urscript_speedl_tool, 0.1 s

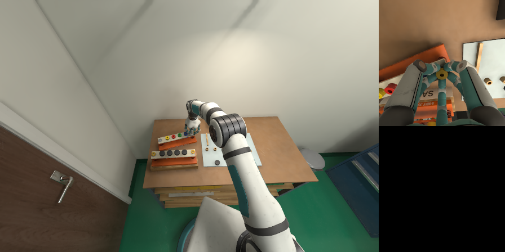R 24 794 622, 0 100 0, 50 0 -87, 23, tips 0 -20 146, 19 -6 147, 12 16 147, -11 16 147, -19 -6 147. Base. Camera 1738, 0 76 65, 100 0 0

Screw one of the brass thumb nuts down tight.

speedl(in_tool([0.005, 0.005, -0.005, -0.02, -0.01, -1.50]), a=5)
rq_move(218)
set_thumb([0.000, 0.000, 0.000])
set_index([0.016, 0.000, -0.003])
set_middle([0.000, 0.000, 0.000])
set_ring([-0.014, 0.000, -0.004])
set_little([-0.012, -0.004, -0.004])
set_base([0.000, 0.000, 0.00])
